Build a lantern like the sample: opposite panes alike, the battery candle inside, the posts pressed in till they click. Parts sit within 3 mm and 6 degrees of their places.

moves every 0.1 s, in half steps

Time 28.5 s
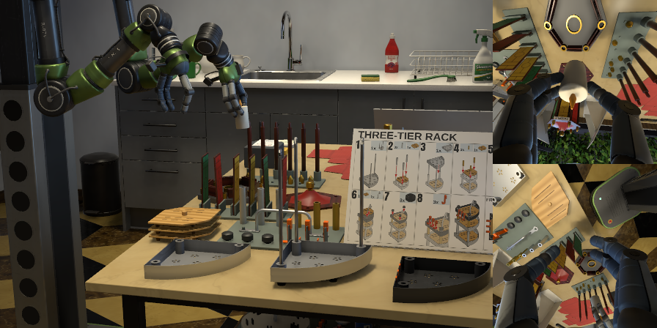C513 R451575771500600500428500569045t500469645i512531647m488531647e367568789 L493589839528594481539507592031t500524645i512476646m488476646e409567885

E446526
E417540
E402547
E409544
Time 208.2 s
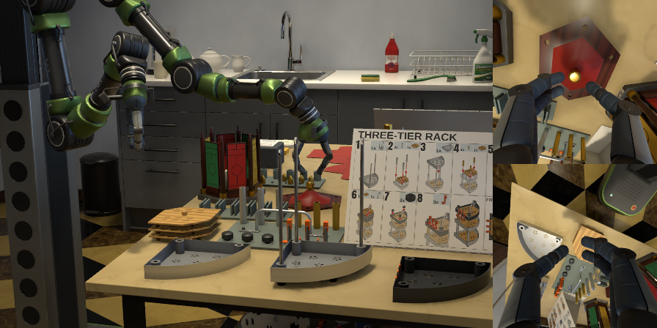C513 R431589723500600500478500598019t500482645i512518647m488517646e377591780 L543630816494600500600506495032t500525646i512476647m488476646e455565860

L498514500
L498514500
L498510500
L498506500
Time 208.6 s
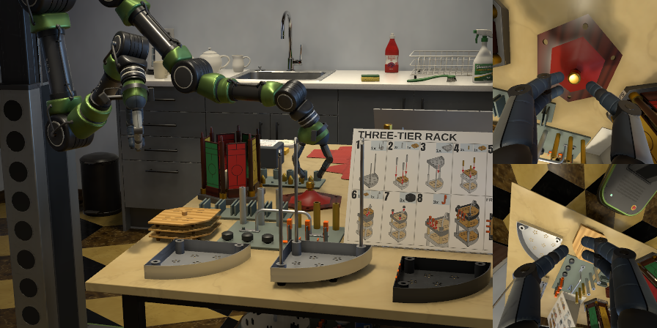C513 R431589723500600500478500598019t500482645i512518647m488517646e377591780 L543632815494600500600506495033t500526646i512476647m488476646e455564860

hold
hold
hold
L498510502
L498522502
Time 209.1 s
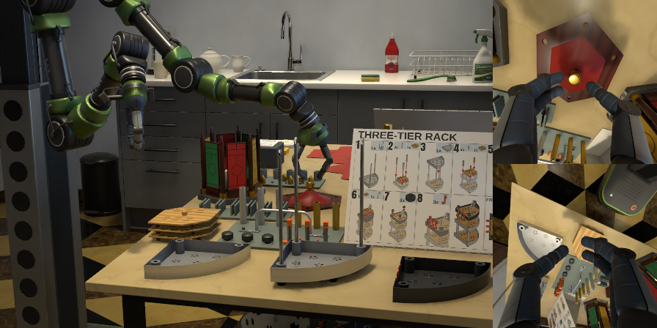C513 R431589723500600500478500598019t500482645i512518647m488517646e377591780 L543633815494600500600506495033t500526646i512476647m488476646e455564860

L498534502
L498538502
L498532502
L498522502t500495500i500504500m500504500
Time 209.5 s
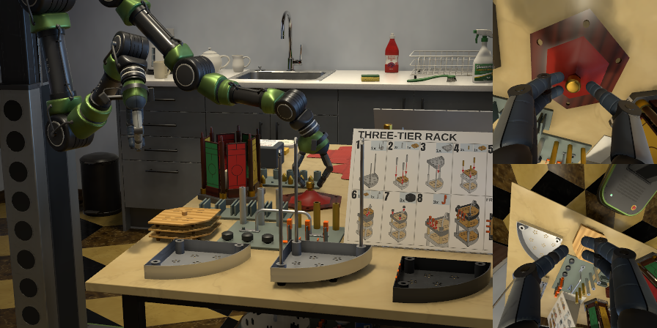C513 R431589723500600500478500598019t500482645i512518647m488517646e377591780 L544640815494600501600506495033t500526646i512476647m488476646e457562859

Li500505500m500505500
L496506501t500495500i500505500
Lt500495500i500505500m500505500
Lt500495500i500505500m500505500
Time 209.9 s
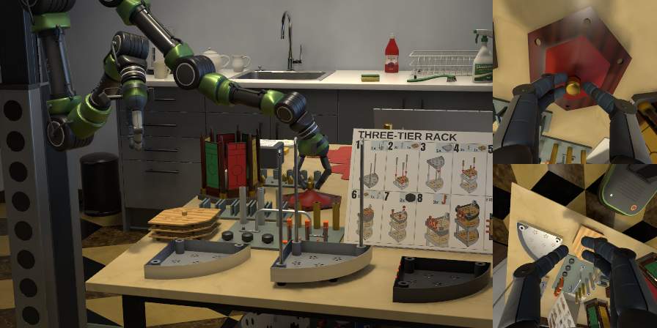C513 R431589723500600500478500598019t500482645i512518647m488517646e376591780 L543641815494600500600506495022t500520646i512481647m488481646e457562859

L498498502t500495500i500505500m500505500
Lt500495500i500501500m500505500
Lt500499499i500502499m500501500
Lt500492496i500508497m500505498
Lt500485493i500513495m500511495
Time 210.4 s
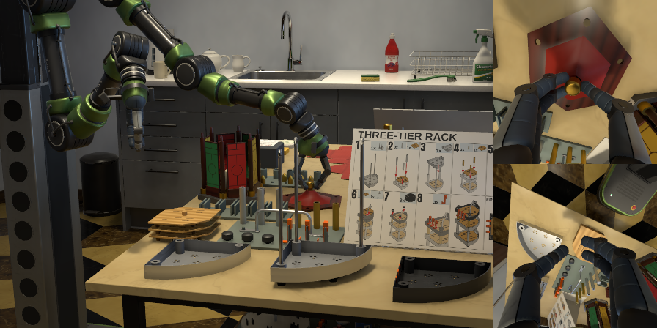C513 R431589723500600500478500598019t500482645i512518647m488517646e376591780 L543641815494600500600506495015t500516645i512483647m488484647e457562859

L498494502
L498480502m500510496
L498460502
L498436502t500487495i500512496
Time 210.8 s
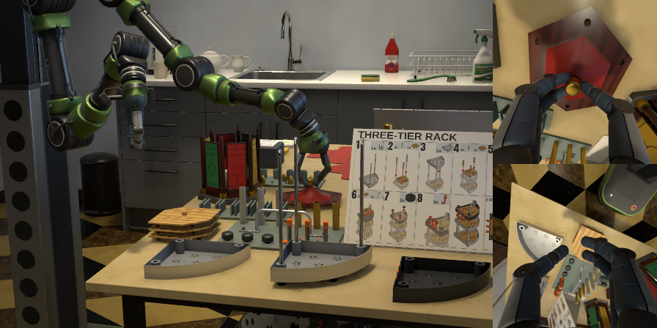C513 R431589723500600500478500598019t500482645i512518647m488517646e377591780 L544638815494600500600506495014t500515645i512484646m488485646e456563859

L498420502
L497434503t500485494i500513495m500511496
Lt500483493i500515494m500513495
Lt500481491i500516493m500514494
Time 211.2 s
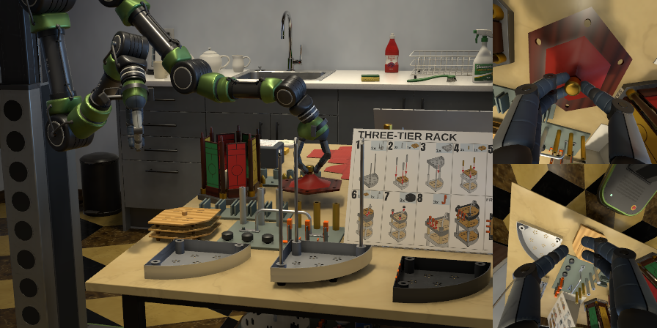C513 R431589723500600500478500598019t500482645i512518647m488517646e376591780 L543629815494600500600506495014t500515645i512484646m488485646e455565860

hold
Lt500482492
L498496500
hold
L498490500
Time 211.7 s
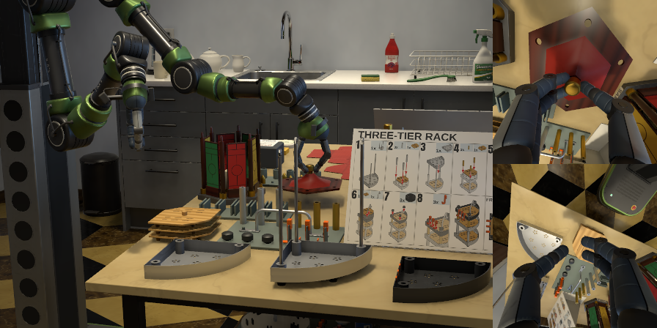C513 R431589723500600500478500598019t500482645i512518647m488517646e377591780 L543628815494600500600506495013t500515644i512484646m488485646e455565860

L495458503
L489422505500502500500
L477392507500506500500
L467380509500510502500
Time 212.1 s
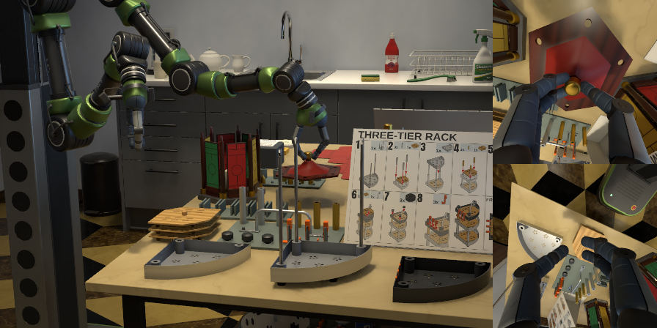C513 R431589723500600500478500598019t500482645i512518647m488517646e376591780 L542616816495600500600505494013t500515644i512484646m488485646e453566861

L455376512500512502500
L450376513500512502500
L442380515500512502500
L435386520
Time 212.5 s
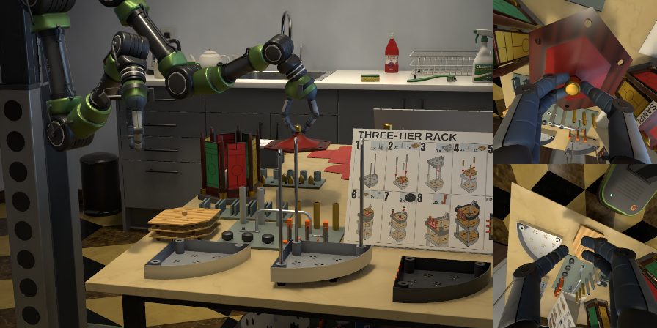C513 R431589723500600500478500598019t500482645i512518647m488517646e376591780 L534597817494600501599506487013t500515644i512484646m488485646e450569862

L420398528502506502500
L405416535
L392444542
L383470546500500502500
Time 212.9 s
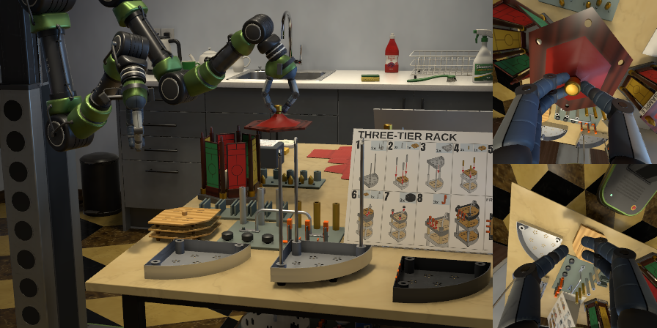C513 R431589723500600500478500598019t500482645i512518647m488517646e377591780 L519584823495600502599506485013t500515644i512484646m488485646e445573864

L378492549
L376504550
L375510548
L378510543
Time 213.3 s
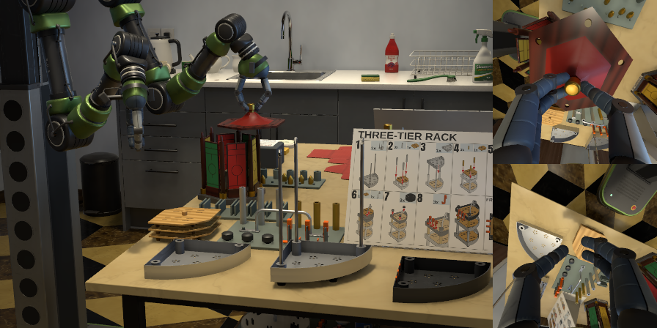C513 R431589723500600500478500598019t500482645i512518647m488517646e377591780 L499584830494600501599506485013t500515644i512484646m488485646e432582870

L394510537
L414508529
L445510520
L472512510
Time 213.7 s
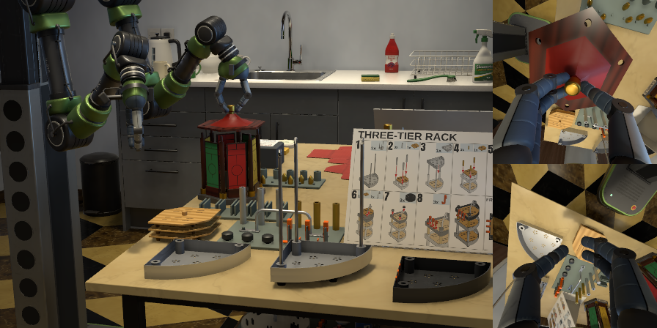C513 R431589723500600500478500598019t500482645i512518647m488517646e377591780 L486586834494600502599506485013t500515644i512484646m488485646e422587876

L489510505
L497508503
hold
L498502502
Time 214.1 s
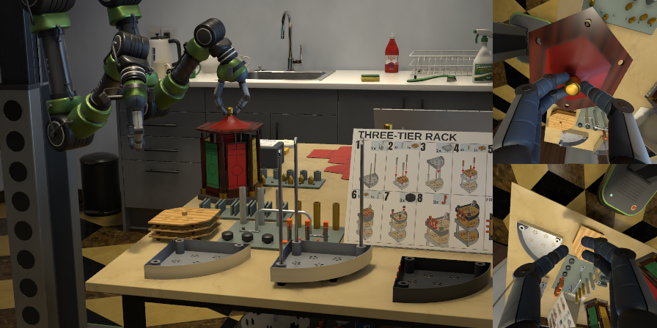C513 R431589723500600500478500598019t500482645i512518647m488517646e377591780 L485588835494600502599507485013t500515644i512484646m488485646e420587877

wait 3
L498498500
hold
L498500500
L498504502
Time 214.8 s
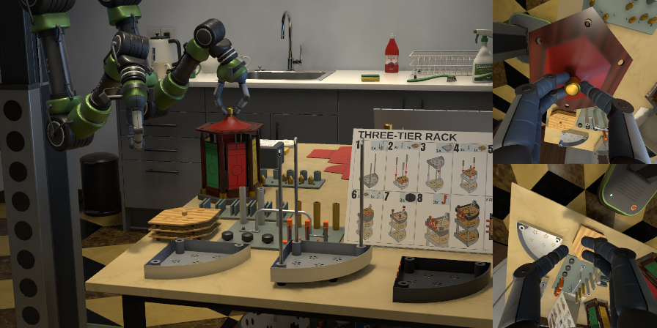C513 R431589723500600500478500598019t500482645i512518647m488517646e377591780 L485588835494600502599507486013t500515644i512484646m488485646e420587877

L498508502500500502500
L497510503
L497512503t500483493i500517493m500515494
L498512502
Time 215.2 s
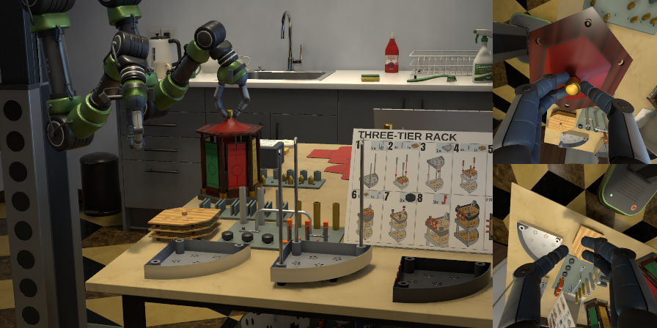C513 R431589723500600500478500598019t500482645i512518647m488517646e377591780 L485590835493600502599508486013t500515644i512484646m488485646e420588877

L498512502
L498512502
L498512500
L498512500
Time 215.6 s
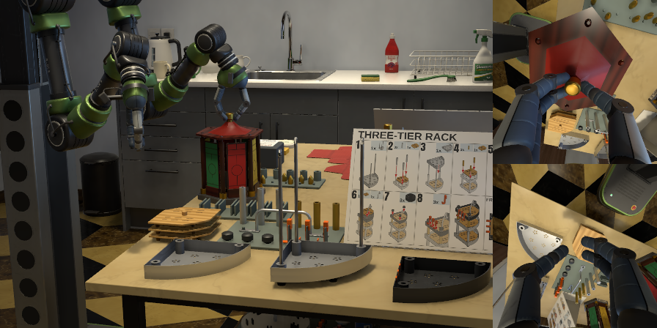C513 R431589723500600500478500598019t500482645i512518647m488517646e377591780 L485592835493600502599508486013t500515645i512484646m488485646e418588878

L498512500
L498512502
L498510502
L498506502
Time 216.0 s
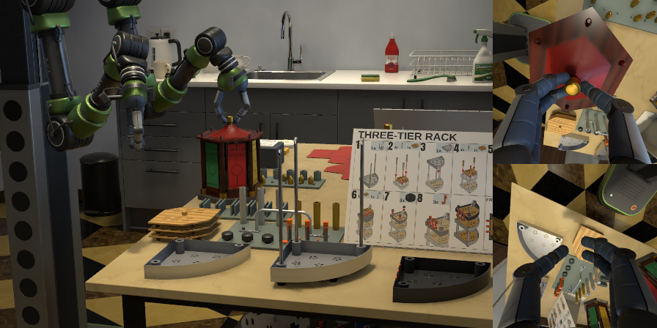C513 R431589723500600500478500598019t500482645i512518647m488517646e377591780 L485594835493600502599508485013t500515645i512484646m488485646e417588879

hold
L498498502
hold
hold
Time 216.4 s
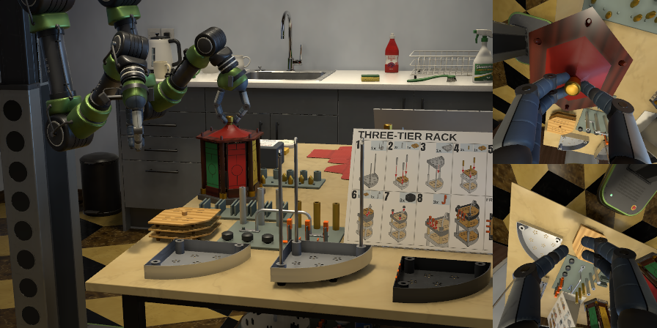C513 R431589723500600500478500598019t500482645i512518647m488517646e377591780 L485594835493600502599508486013t500515645i512484646m488485646e417588879

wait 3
Lt500489496i500510496m500509496
Lt500498500i500502500m500502500
Lt500501500i500499500m500499500
L498498500t500502500i500498500m500498500
Lt500503499i500497499m500497499
Lt500506500i500494500m500494500
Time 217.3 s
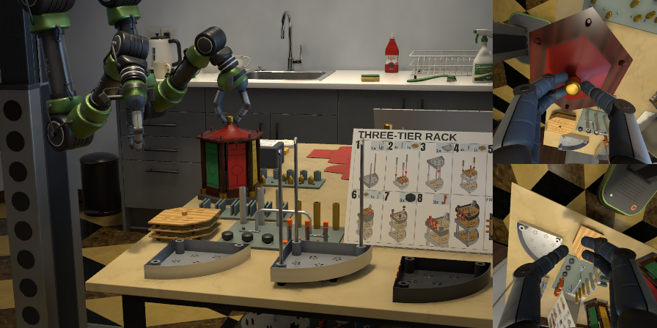C513 R431589723500600500478500598019t500482645i512518647m488517646e377591780 L485594835493600502599508486019t500518645i512481647m488483646e418588879

L498498502t500508500i500493500m500493500
L498492502i500495500
L499458504i500498500
L505428511500498498500
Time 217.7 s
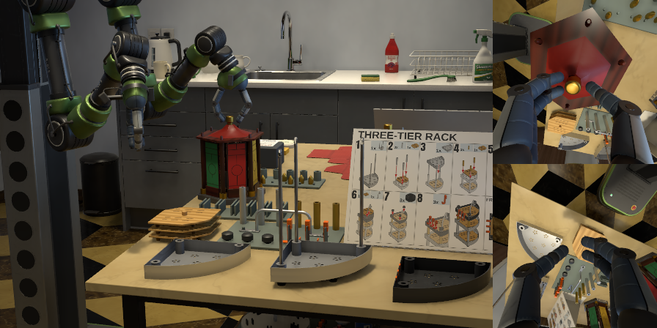C513 R431589723500600500478500598019t500482645i512518647m488517646e377591780 L485592835493600502599508485033t500525645i512475646m488476646e418588878

L532430536500494498500
L562460560500490500500t500497500i500504500m500503500
L584506576498482500500t500496500i500505500m500504500
L593540580498478500500i500505500
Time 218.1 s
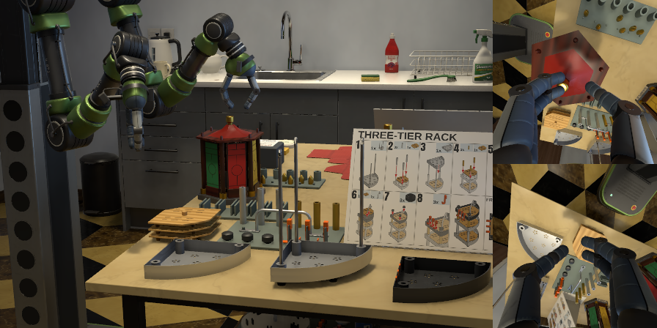C513 R431589723500600500478500598019t500482645i512518647m488517646e377591780 L493585842493600501599507491029t500524645i512478647m488478646e426586877

L589568579498476498500t500496500i500505500m500504500
L584584576500478498500t500496500i500505500m500504500
L577594571500484498500
L573600570t500499500i500501500m500501500
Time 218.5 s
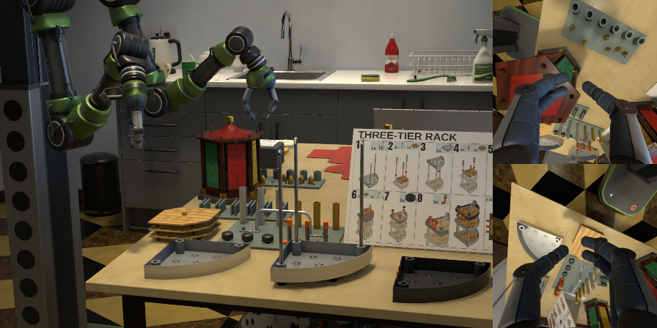C513 R431589723500600500478500598019t500482645i512518647m488517646e377591780 L506595853493600500600507502020t500520645i512483647m488482646e427586882

L570604567t500493498i500506498m500505499
L570608567t500498500i500502500m500501500
L565612562t500492497i500507498m500506498
L560614559t500500501i500501500m500501500
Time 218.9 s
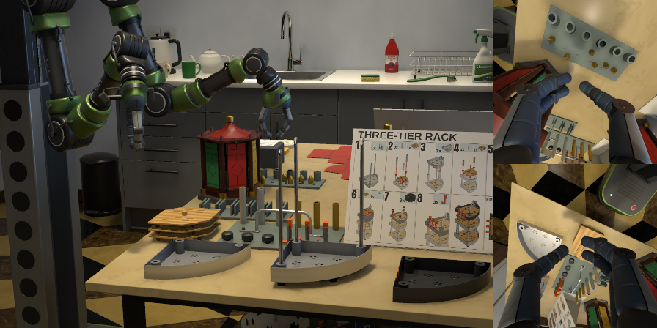C513 R431589723500600500478500598019t500482645i512518647m488517646e377591780 L520614865492600499600508504012t500515644i512487646m488485645e428587886

L547618547t500502502i500497501m500499501
L536616533t500504502
L521604520
L508582510
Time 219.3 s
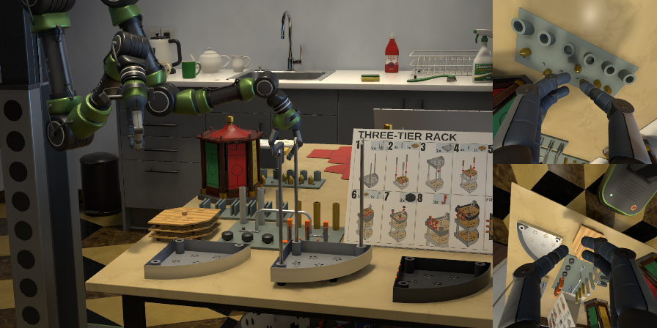C513 R431589723500600500478500598019t500482645i512518647m488517646e377591780 L526631871492600499600508504014t500516645i512485646m488485646e429586888

L501552504
hold
hold
hold
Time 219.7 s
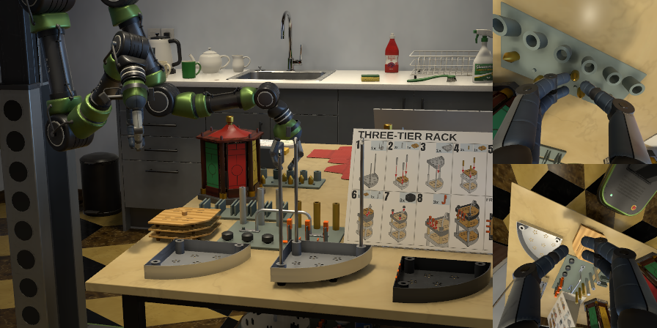C513 R431589723500600500478500598019t500482645i512518647m488517646e377591780 L527640872493600499600507504015t500517645i512485647m488484646e428587888

hold
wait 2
L498510500
L500522500
L500534502502500500500
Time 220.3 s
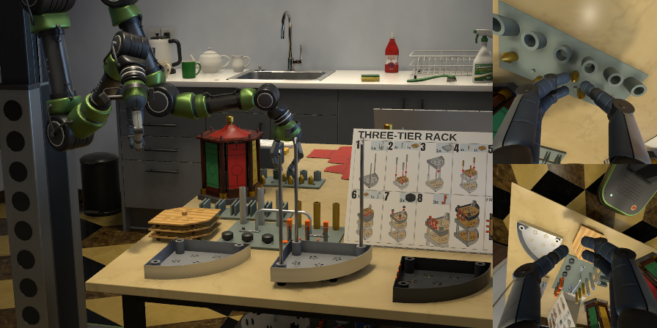C513 R431589723500600500478500598019t500482645i512518647m488517646e377591780 L527641871493600499600507504015t500517645i512485647m488484646e428587888

L500538502
L498532500
L498522500t500496500i500504500m500504500
L498512500t500495500i500505500
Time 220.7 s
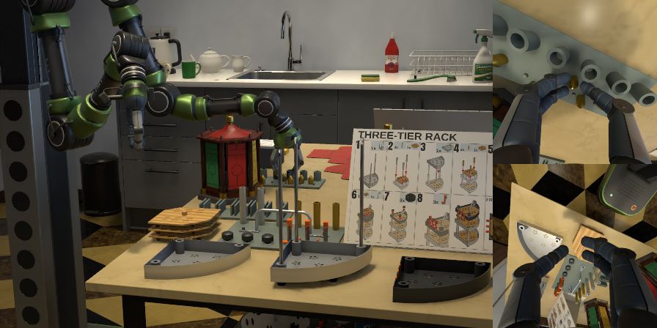C513 R431589723500600500478500598019t500482645i512518647m488517646e377591780 L527647871493600500600507504014t500516645i512485647m488485646e429586888

Li500505500m500505500
Lt500501500i500501500m500505500
Lt500498499i500502499m500501499
Lt500494497i500505498m500503498
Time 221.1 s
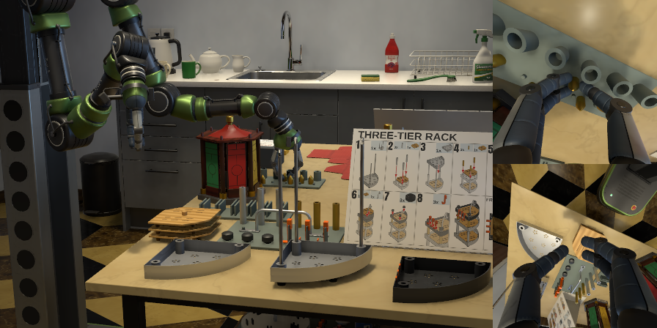C513 R431589723500600500478500598019t500482645i512518647m488517646e377591780 L527648871493600500600507504009t500515646i512488647m488489647e429586888

Lt500491497i500505498
Lt500493497m500503499
Lt500494498i500505498m500504499
L498484500i500506498
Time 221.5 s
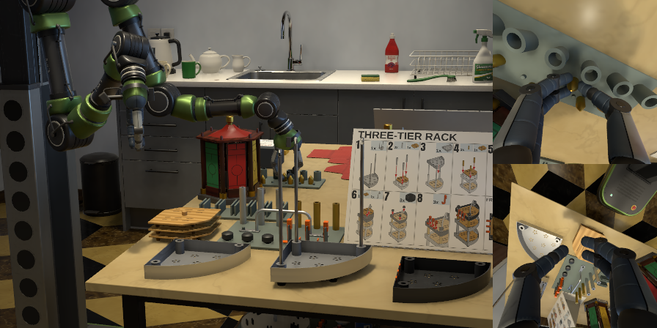C513 R431589723500600500478500598019t500482645i512518647m488517646e377591780 L527648872493600500600507504007t500512645i512488647m488488646e429586888

L498466500
L498442500
L498432500
L498444500
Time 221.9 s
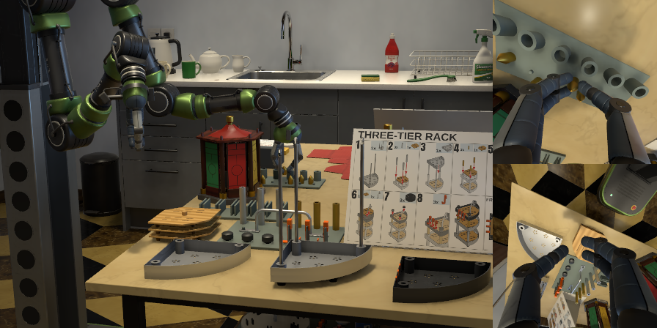C513 R431589723500600500478500598019t500482645i512518647m488517646e377591780 L527642871494600500600506504007t500512645i512488647m488488646e428587888

hold
L498486502
hold
hold
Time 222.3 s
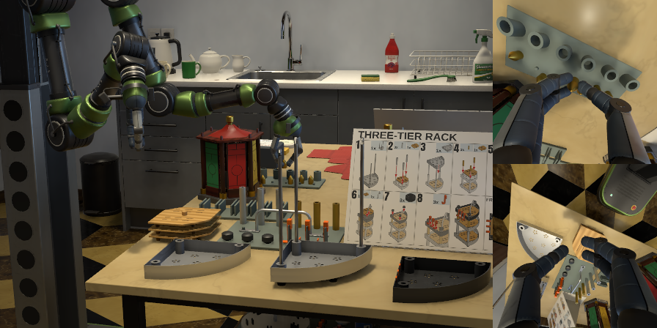C513 R431589723500600500478500598019t500482645i512518647m488517646e377591780 L527637872494600500600506504007t500512645i512488647m488488646e429586888

hold
L483466487
L466434475
L451406464
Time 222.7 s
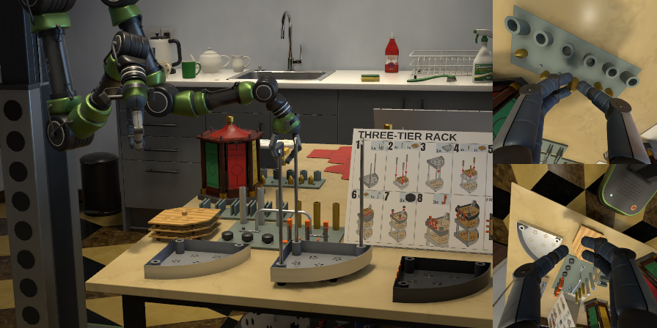C513 R431589723500600500478500598019t500482645i512518647m488517646e377591780 L525632870494600500600506504007t500512645i512488647m488488646e427587888

L442394459
L438388458t500494498i500507498m500506498
L435386457t500493497i500507497
L433388457498506502500t500492497i500508497m500507497
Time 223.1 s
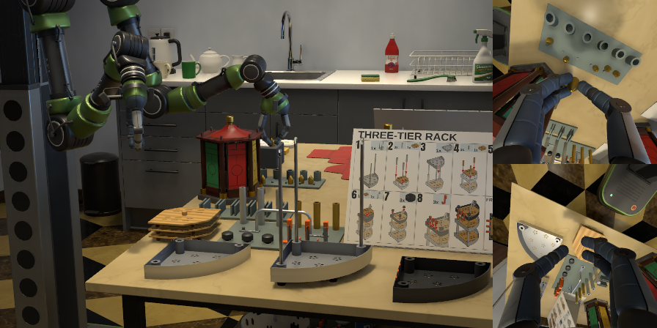C513 R431589723500600500478500598019t500482645i512518647m488517646e377591780 L517617864494600500600506504007t500512645i512489647m488489646e424588886

L429390456498512502500i500507497
L424394453498518502500
L418400452500520500500
L409410450500520500500
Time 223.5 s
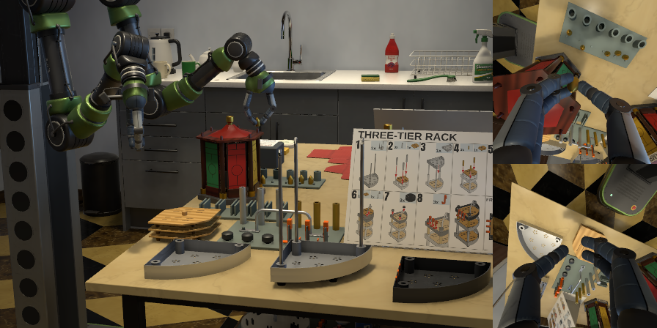C513 R431589723500600500478500598019t500482645i512518647m488517646e377591780 L506600857494600500600506498005t500512645i512490646m488489646e423588884

L403420449500520502500
L392436448500520502500
L386454447500520502500
L383480442500520502500
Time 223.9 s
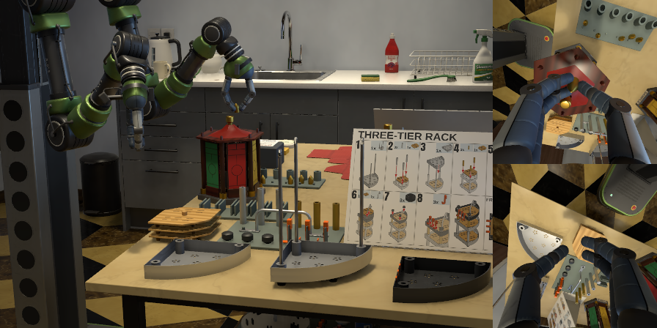C513 R431589723500600500478500598019t500482645i512518647m488517646e377591780 L488586847494600501599506485005t500512645i512490646m488489646e419588881

L384502437498520502500
L394526435498520502500
L410542434498518502500
L432548439500516502500
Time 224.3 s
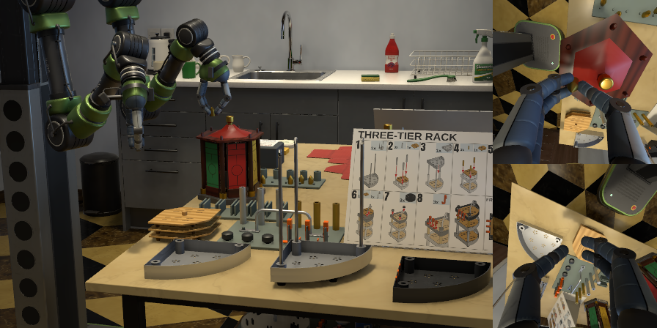C513 R431589723500600500478500598019t500482645i512518647m488517646e377591780 L471589836494600502597506475005t500512645i512490646m488489646e410590883

L453546451
L473536469498506500500
L486524485
L495516495
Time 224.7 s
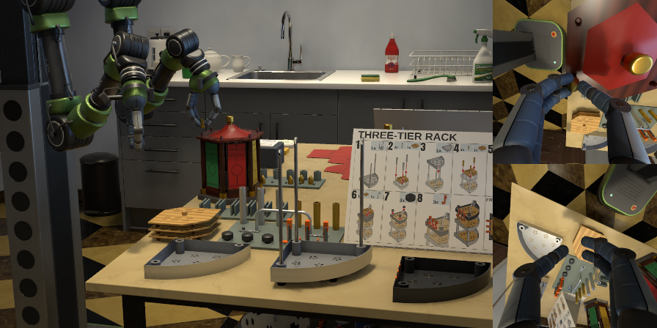C513 R431589723500600500478500598019t500482645i512518647m488517646e377591780 L465595830494600502595507470005t500512645i512490646m488489646e406591885

L496510501
hold
L498502502
hold
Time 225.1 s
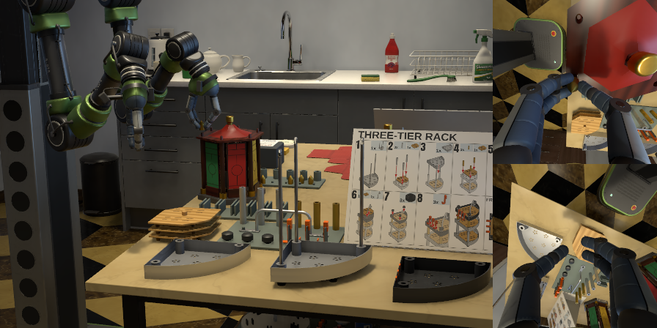C513 R431589723500600500478500598019t500482645i512518647m488517646e377591780 L464597829494600502595507470005t500512645i512490646m488489646e405591886

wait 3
L498500502
L498502502
L498504502
L498508502
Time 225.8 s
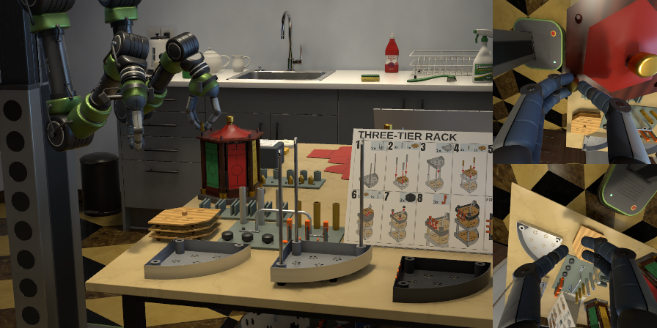C513 R431589723500600500478500598019t500482645i512518647m488517646e377591780 L465597829494600502595507470005t500512645i512490646m488489646e405591886

L498510502
L498510502
L498510500
L498512500
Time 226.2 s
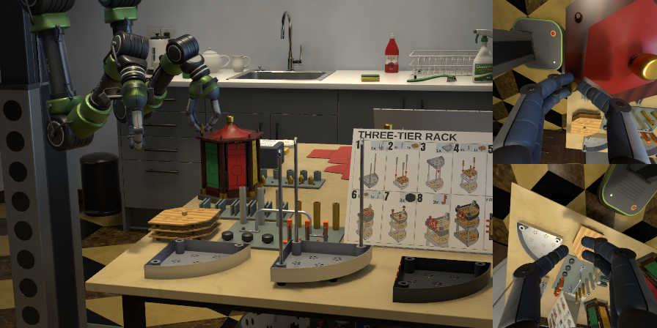C513 R431589723500600500478500598019t500482645i512518647m488517646e377591780 L465599829494600502595507470005t500512645i512490646m488489646e404591887

L498512500
L498512502
L498510502
L498510502
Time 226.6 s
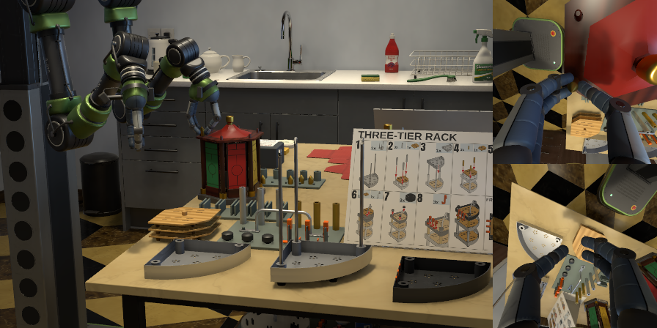C513 R431589723500600500478500598019t500482645i512518647m488517646e377591780 L465601829494600502595507470005t500512645i512490646m488489646e404591888

hold
hold
hold
Lt500495498i500505498m500504498
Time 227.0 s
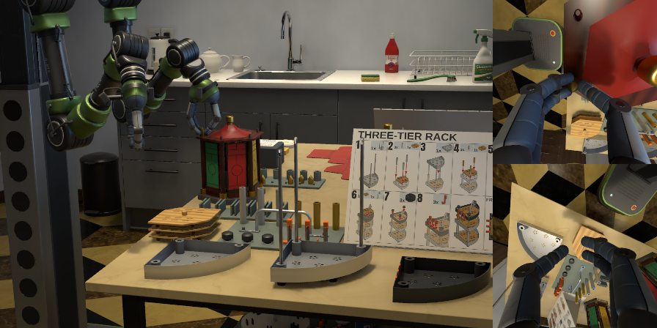C513 R431589723500600500478500598019t500482645i512518647m488517646e377591780 L465602829494600502595506470005t500512645i512490646m488490646e403591888

Lt500498499i500502499m500502499
Lt500501500i500499500m500499500
Lt500502500i500498500m500498500
Lt500503500i500496500m500497500
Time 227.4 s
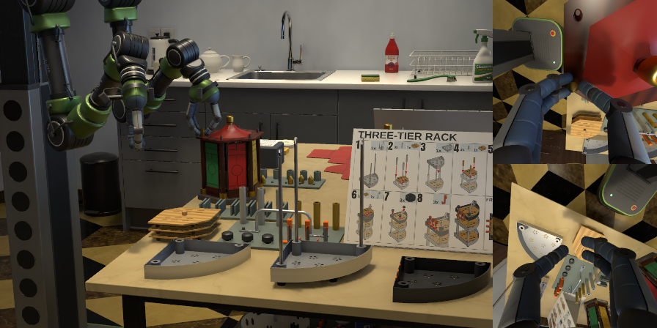C513 R431589723500600500478500598019t500482645i512518647m488517646e377591780 L465602829494600502595507470009t500514645i512488646m488488646e403592888

L499494504500498500500t500504500i500496500m500496500
L499466515500486500500t500506501i500494500m500494501
L502440530500470500500m500496501
L517440558500458500500
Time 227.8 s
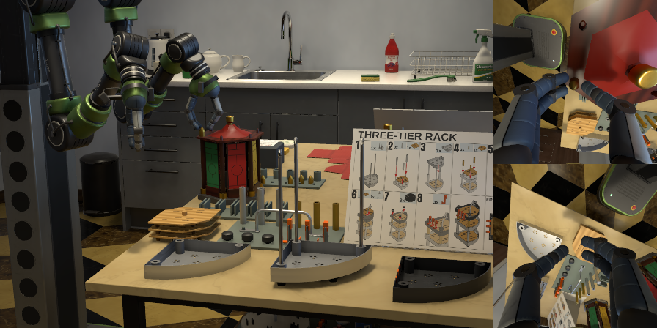C513 R431589723500600500478500598019t500482645i512518647m488517646e377591780 L465596832494600501598507479020t500519645i512482646m488483646e405591887

L536458582500454500500t500501500i500499500
L563476593502452500500t500496499i500503499m500502499
L583486588502450500500t500498500i500502500m500502500
L599494579502450500500t500498500
